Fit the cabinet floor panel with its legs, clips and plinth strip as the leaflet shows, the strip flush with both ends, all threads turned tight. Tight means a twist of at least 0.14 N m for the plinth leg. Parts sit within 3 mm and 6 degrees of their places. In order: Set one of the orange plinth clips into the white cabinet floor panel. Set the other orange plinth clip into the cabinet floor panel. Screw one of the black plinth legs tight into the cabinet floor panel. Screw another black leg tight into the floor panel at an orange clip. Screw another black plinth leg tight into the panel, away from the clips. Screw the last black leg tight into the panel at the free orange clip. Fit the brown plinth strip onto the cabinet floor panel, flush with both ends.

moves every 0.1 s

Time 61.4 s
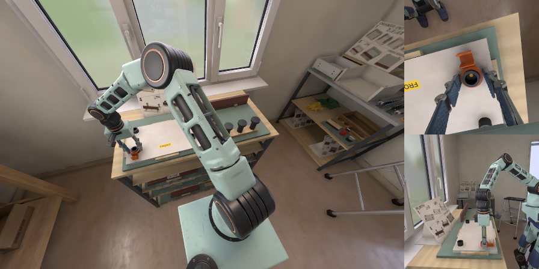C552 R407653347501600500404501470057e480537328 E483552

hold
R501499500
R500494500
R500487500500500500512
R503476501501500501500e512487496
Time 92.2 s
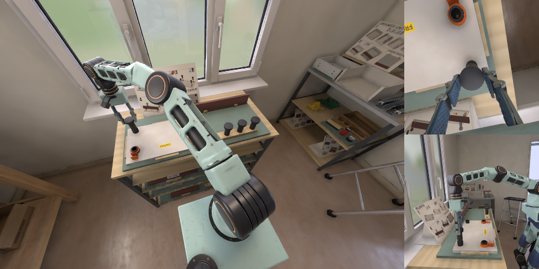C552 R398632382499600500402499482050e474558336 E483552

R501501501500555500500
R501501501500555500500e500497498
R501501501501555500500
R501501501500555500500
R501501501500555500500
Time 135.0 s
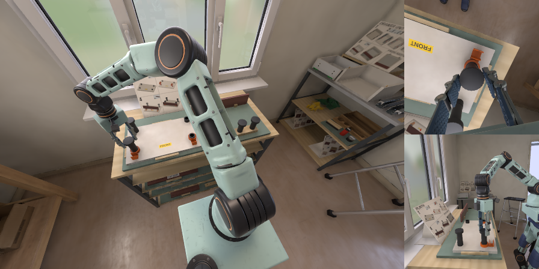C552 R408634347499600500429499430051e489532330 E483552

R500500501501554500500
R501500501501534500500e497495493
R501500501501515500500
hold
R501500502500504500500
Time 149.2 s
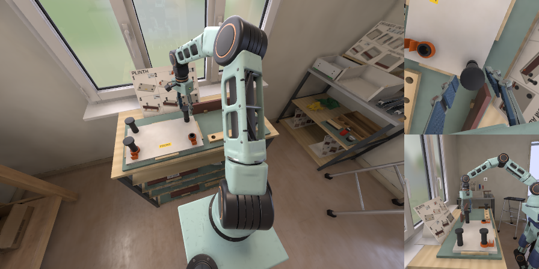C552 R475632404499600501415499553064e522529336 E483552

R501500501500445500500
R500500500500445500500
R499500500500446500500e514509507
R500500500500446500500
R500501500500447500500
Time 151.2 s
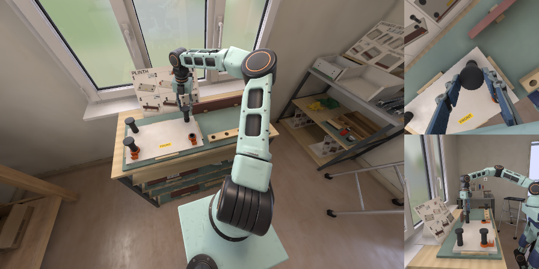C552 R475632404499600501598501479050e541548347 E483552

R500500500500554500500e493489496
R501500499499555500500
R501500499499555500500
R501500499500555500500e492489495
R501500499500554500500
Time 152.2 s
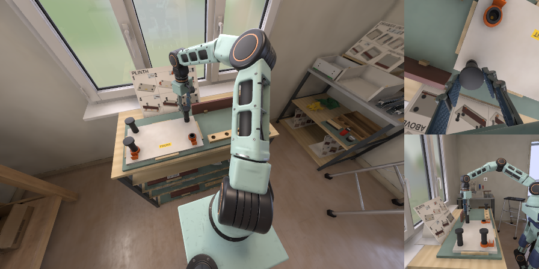C552 R475632405499600501433500425050e531536341 E483552

R502500498499555500500e490492495
R502500498499556501500
R502500498499555501500
R502500498499555501500
R501500498499554501500
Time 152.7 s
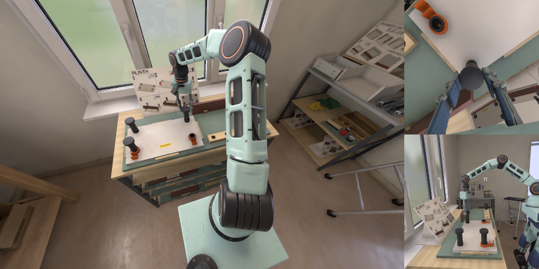C552 R475632405500600501402500520050e524531337 E483552

R501500498499555501500e491494495
R501500499500555501500
R501500499500555501500
R501500499500555501500
R501500499500555501500e490495494
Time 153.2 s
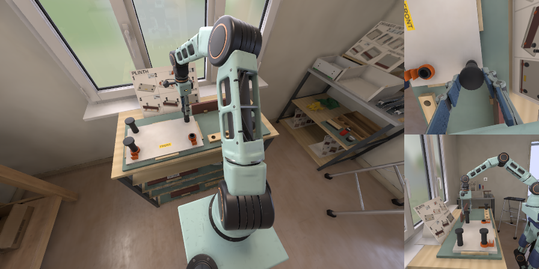C552 R475633405499600500469500595050e517528334 E483552

R501500499500555500500
R501500499500555500500
R501500499500555500500
R501500499500551500500e490497495
R501500500500532500500
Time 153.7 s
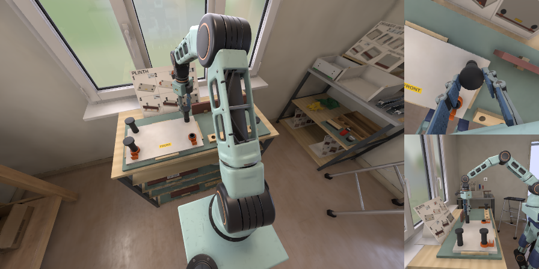C552 R475633404499600501565500576050e510526331 E483552

R501500500500511500500
hold
hold
R501500500500499500514
R501500500500494500500
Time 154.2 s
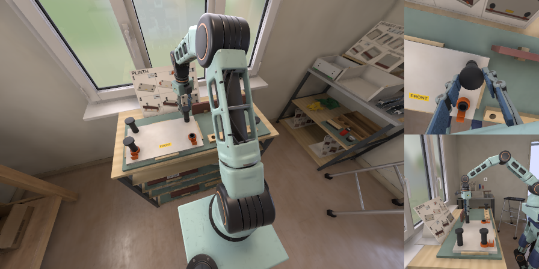C552 R475633404499600501571500571053e510526331 E483552

R501500500500475500500
R500500500500455500500
R499500500500447500500
R500500500500446500500e515504506
R500500500501445500500
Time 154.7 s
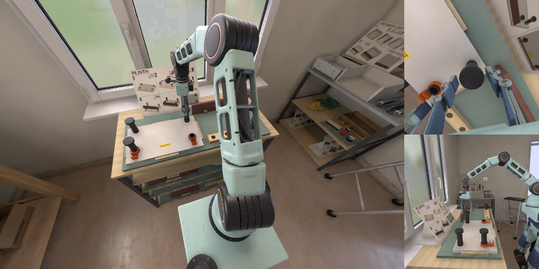C552 R475633404499600501492499600064e515527334 E483552

R500500500501446500500
R499500499500446500500
R500500500500446500500e515507507
R500501500500445500500
R500501500500446500500
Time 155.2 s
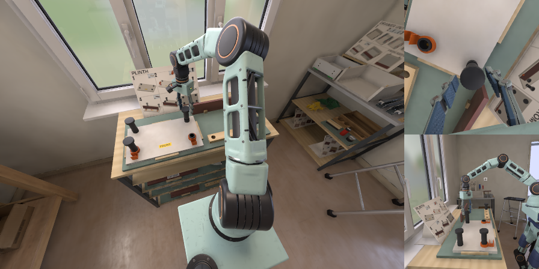C552 R475633404499600501410499543064e522530336 E483552

R499500500500445500500e514508507
R500500500500446500500
R500500500500446500500
R500500500500446500500e513510506
R500500500501446500500
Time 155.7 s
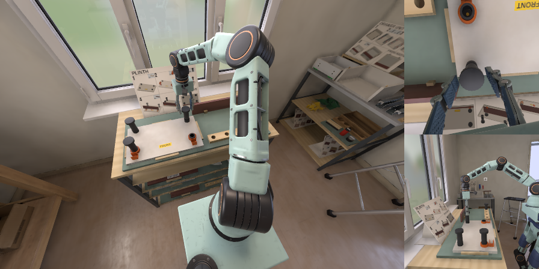C552 R475632404499600501417499444064e529534340 E483552

R500500500500445500500
R499500500500446500500e511511507
R500501500500446500500
R500500500500445500500
R499500500500445500500e510513506
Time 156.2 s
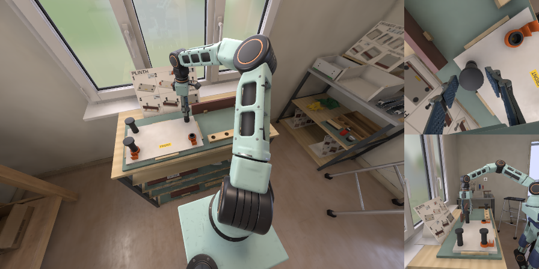C552 R475633404499600500506500400064e535540343 E483552

R499500500501446500500
R501500500501446500500
R500500499500445500500e509513506
R499500500500445500500
R500501501500446500500
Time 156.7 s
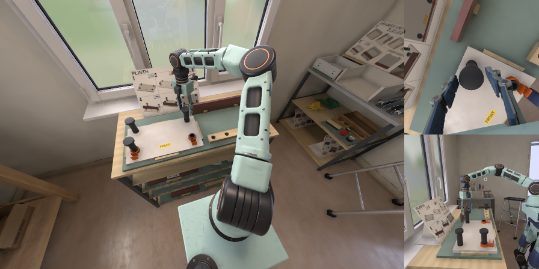C552 R475633404499600500589501455064e540547346 E483552

R500500500501449500476e506512505
R500500500501468500500
R500500500500491500500
R499500500500520500500
R500500500500544500500
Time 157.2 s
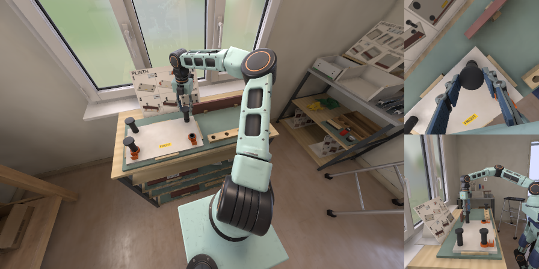C552 R475633404499600501595502470050e541549347 E483552

R500500500499554500500e493490496
R500500500499555500500
R501500499500555500500
R501501499500555500500e492489496
R501501499499555500500
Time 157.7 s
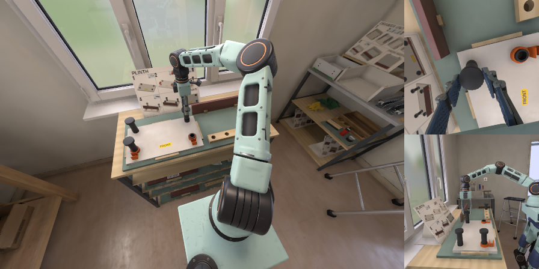C552 R475633405498600501521501402050e537542344 E483552

R501501499499555500500
R501501499499555500500e490490495
R501501499499554500500
R501501499499555500500
R501501499498555500500e489492496
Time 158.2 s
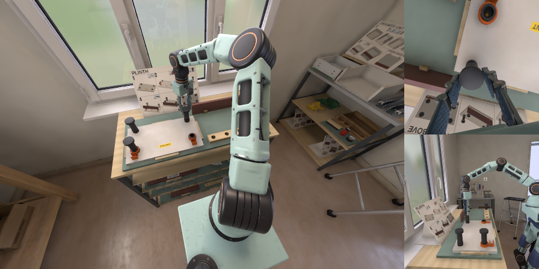C552 R475633405499600502426500433050e531536341 E483552

R501501499498555500500
R501501499498554501500
R501501499499554501500e491494495
R501500499499555501500
R501500499499556501500
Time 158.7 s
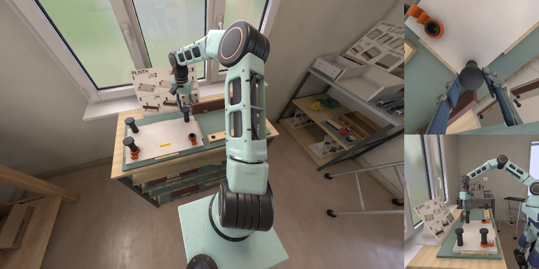C552 R475633405500600501405500530050e524532338 E483552

R501500499500554501500
R501500499500555501500e491493494
R501500499500555501500
R501500499500555501500
R501500499500555500500
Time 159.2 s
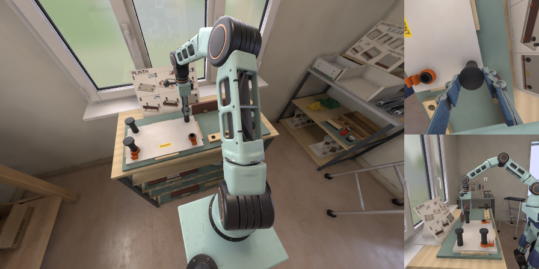C552 R475633404499600500479500598050e517528335 E483552

R501500499500555500500e489494493
R501500499500554500500
R501500499500555499500
R501500499500551499500
R501500500500532499500
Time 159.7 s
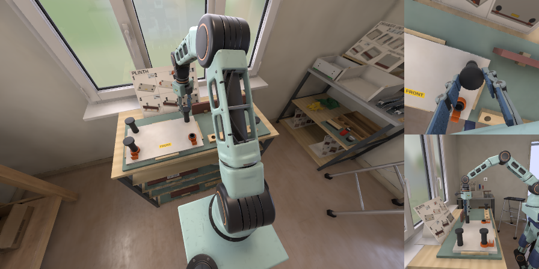C552 R475634404498600501569500573050e510526332 E483552

R501500500500511499500
hold
hold
R501500500500498500514
R501500500500494500500e505501502
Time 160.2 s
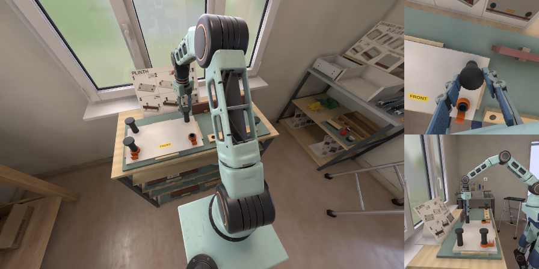C552 R475634404498600501571501571053e509526331 E483552

R501500500500475499500
R500500500500455499500
R499500500500447500500
R500500500500446500500e516504506
R500500500500445500500
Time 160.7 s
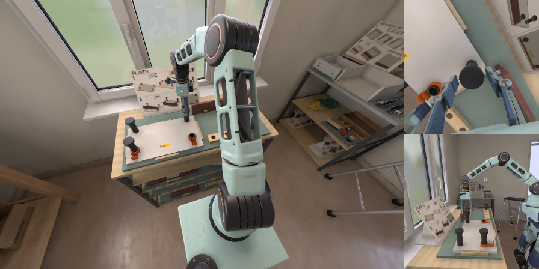C552 R475633404499600501492499600064e515527334 E483552

R500500500500446500500
R499500500500446500500
R500501499500446500500e516506506
R500501500500446501500
R500500500500446500500
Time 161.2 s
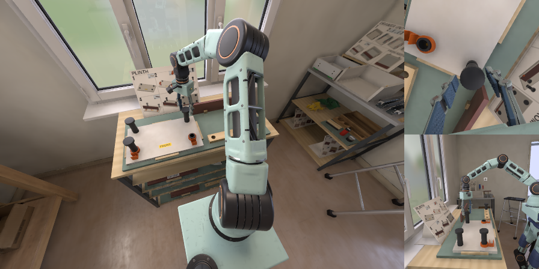C552 R475634404499600501410499543064e523530337 E483552

R499500500500446500500
R500500500500445500500e514509506
R501500500500446500500
R500500500500446500500
R499500500500446500500e513510507
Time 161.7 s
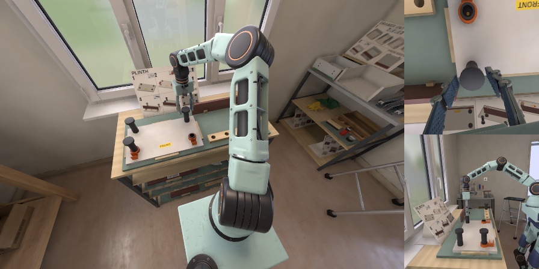C552 R475633404499600501417499444064e529535340 E483552

R500501500500446500500
R500501500500446500500
R499500500501445500500e511511505
R499500500501446500500
R501500500500446500500
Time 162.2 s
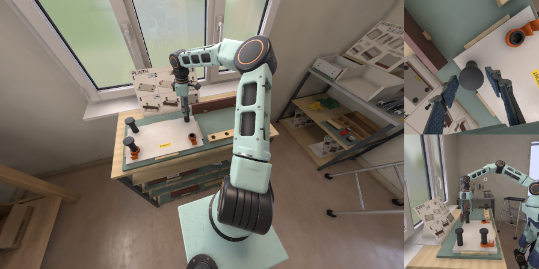C552 R475633404499600501506501400064e535540343 E483552

R500500500500446500500e510513506
R499500500500446500500
R500500500500445500500
R500500500501445500500e508511505
R500500500501445500500
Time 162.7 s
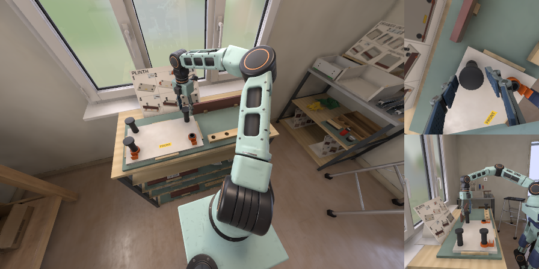C552 R475633404499600501589502454064e540547346 E483552

R500500500500449499476e506513505
R499500500500468500500
R500501500500492500500
R500500500500520500500
R500501500500543500500
